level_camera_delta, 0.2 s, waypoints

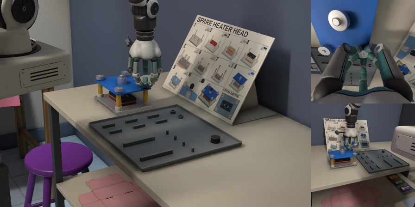R -30 552 1644, 0 100 0, 95 0 -30, 20, tips 0 -18 146, 17 -5 146, 12 14 146, -10 15 147, -17 -5 146. Base. Camera 645, 0 36 93, 100 -1 0

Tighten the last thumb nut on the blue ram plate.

R500499499500508500485t500524485i470508478m477475476r518472475l531511476 B500500500
